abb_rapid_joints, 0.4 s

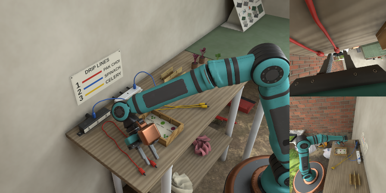R joints -48 18 100 36 99 -138, 375 548 29, -78 0 -62, 0 -100 0, 34. Camera -143 924 863, 64 -45 -63, -60 -80 -4
MoveAbsJ [-48.3,17.9,100.3,36.4,99.4,-138.5], vmax, fine, tool0;
g_MoveTo 34.3;

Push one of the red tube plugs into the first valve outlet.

MoveAbsJ [-47.8,19.3,100.9,38.1,100.6,-139.6], vmax, fine, tool0;
